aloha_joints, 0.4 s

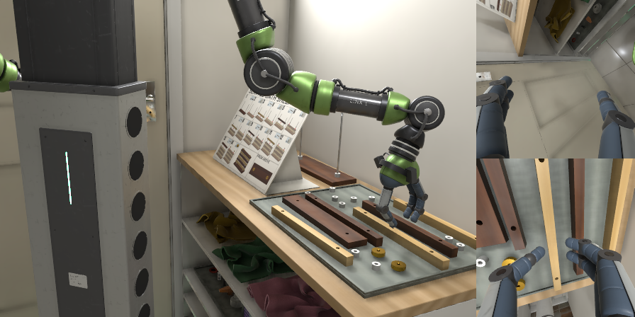R joints 88 15 68 -17 -106 -38, 81 -674 70, 13 -16 -98, 61 -76 21, 31, tips 0 -25 146, 12 23 146, -12 24 147. L joints -9 -48 111 0 -53 -1, 236 193 66, 76 -13 -64, -63 11 -77, 126, tips 0 75 145, 12 -74 147, -12 -74 147. Torso joints 790. Base. Camera -929 -583 475, 92 27 -28, 29 -96 2
[-0.160, -0.839, 1.933, 0.006, -0.919, -0.016, 1.00, 0.000, 0.075, 0.145, 0.012, -0.074, 0.147, -0.012, -0.074, 0.147, 1.539, 0.264, 1.191, -0.294, -1.845, -0.665, 0.25, 0.000, -0.025, 0.146, 0.012, 0.023, 0.146, -0.012, 0.024, 0.147, 0.790, 0.000, 0.000, 0.000]

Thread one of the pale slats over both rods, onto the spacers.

[-0.159, -0.839, 1.933, 0.006, -0.919, -0.016, 1.00, 0.000, 0.075, 0.145, 0.012, -0.074, 0.147, -0.012, -0.074, 0.147, 1.536, 0.264, 1.190, -0.293, -1.844, -0.662, 0.25, 0.000, -0.025, 0.146, 0.012, 0.023, 0.146, -0.012, 0.024, 0.147, 0.790, 0.000, 0.000, 0.001]
